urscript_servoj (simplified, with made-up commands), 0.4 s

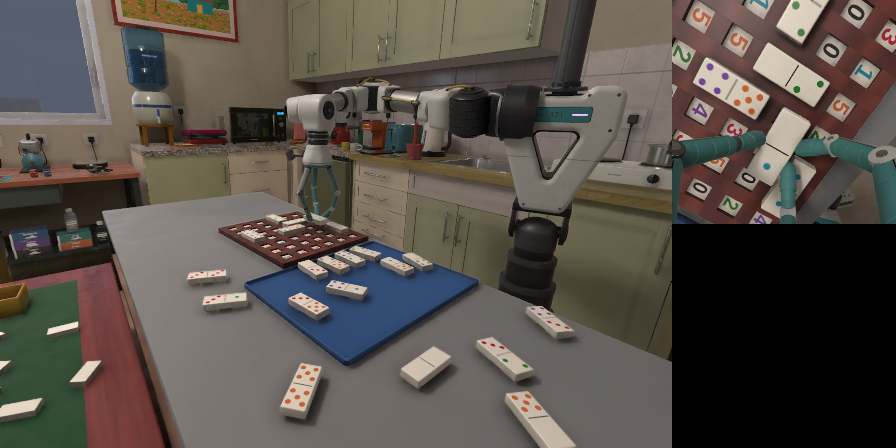R joints 77 117 -79 114 -85 81 10, 268 -546 52, 0 0 -100, -98 20 0, 27, tips 0 -26 199, 11 12 197, -12 12 197. Torso joints 278. Base. Camera 1035 11 330, -80 -52 -30, -55 84 2
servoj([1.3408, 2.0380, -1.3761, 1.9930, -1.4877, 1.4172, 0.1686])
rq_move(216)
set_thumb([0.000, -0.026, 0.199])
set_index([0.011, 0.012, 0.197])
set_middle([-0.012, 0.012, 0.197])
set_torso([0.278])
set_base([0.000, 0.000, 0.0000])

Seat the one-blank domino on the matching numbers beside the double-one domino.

servoj([1.3364, 2.0362, -1.3864, 1.9905, -1.4898, 1.4022, 0.2008])
rq_move(238)
set_thumb([0.000, -0.011, 0.195])
set_index([0.003, 0.002, 0.193])
set_middle([-0.003, 0.002, 0.193])
